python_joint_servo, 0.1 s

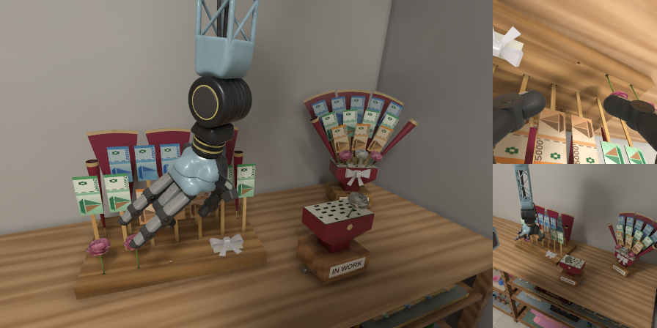R joints -3 63 2 111 -25 -14 -75, 700 87 182, 31 16 -94, -25 97 8, 59, tips 0 -42 166, 30 125 157, 0 40 168, -30 124 157. Torso joints 823. Base. Camera 188 232 490, 82 -47 -33, -49 -87 3
arm.servo_j([-0.044, 1.092, 0.040, 1.944, -0.431, -0.247, -1.317])
arm.gripper.move(0.059)
arm.move_thumb(0.000, -0.042, 0.166)
arm.move_index(0.030, 0.125, 0.157)
arm.move_middle(0.000, 0.040, 0.168)
arm.move_ring(-0.030, 0.124, 0.157)
torso.move(0.823)
base.move(0.000, 0.000, 0.000)

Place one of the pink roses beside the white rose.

arm.servo_j([-0.053, 1.127, 0.085, 1.855, -0.519, -0.156, -1.359])
arm.move_index(0.030, 0.124, 0.157)
